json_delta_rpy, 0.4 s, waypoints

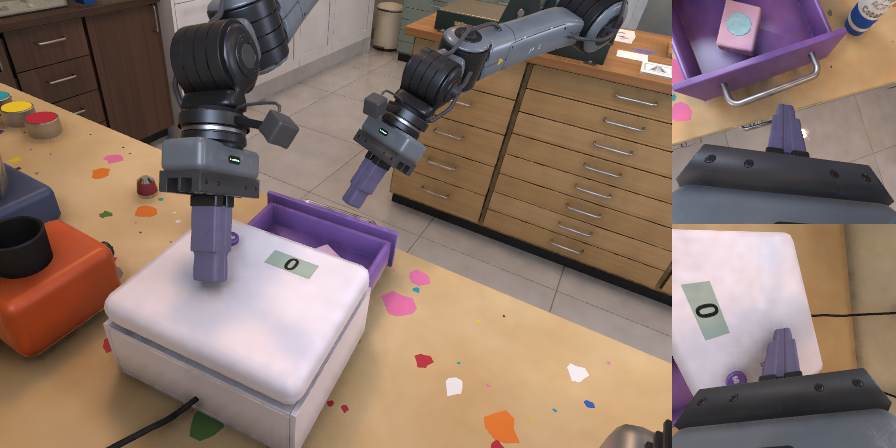R 719 -19 128, 50 34 -80, 85 -1 53, 0. L 416 -17 52, 52 -24 -82, -42 -91 0, 0. Camera 966 250 454, -71 -38 -60, -52 85 7

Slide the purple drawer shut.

{"right": {"position": {"x": -1.2, "y": -1.1, "z": -6.0}, "rotation": {"roll": -0.1, "pitch": 0.4, "yaw": -0.1}}, "left": {"position": {"x": 31.3, "y": 3.5, "z": -20.5}, "rotation": {"roll": 0.0, "pitch": 0.0, "yaw": -0.1}}}
